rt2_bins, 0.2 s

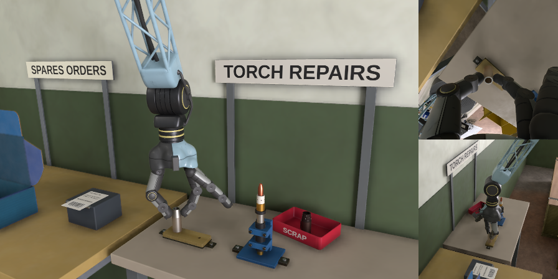R 606 391 72, 0 -1 -100, 91 -42 0, 18, tips 0 -22 176, 30 122 160, 0 20 179, -30 124 157. Camera 204 -315 456, 57 79 -25, 81 -59 -3

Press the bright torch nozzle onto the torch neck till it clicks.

0 128 128 128 128 128 128 252 128 132 125 128 124 132 128 116 124 128 124 132
